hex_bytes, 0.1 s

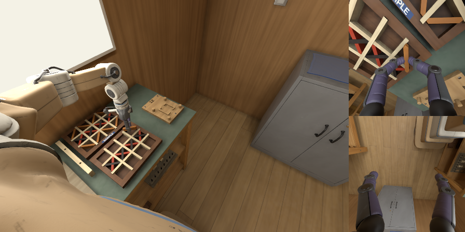R 449 347 -62, 0 100 0, -85 0 52, 126, tips 0 -74 146, 0 74 147. L -229 634 479, 1 100 -6, -20 6 98, 3, tips 0 9 145, 0 -10 146. Base. Head 31 49. Camera 691, 0 75 66, 100 0 0

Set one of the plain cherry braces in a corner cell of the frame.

8008008008008008000008008008008008008007FA80E7FF800800800FFF800800800800800800800800800800800
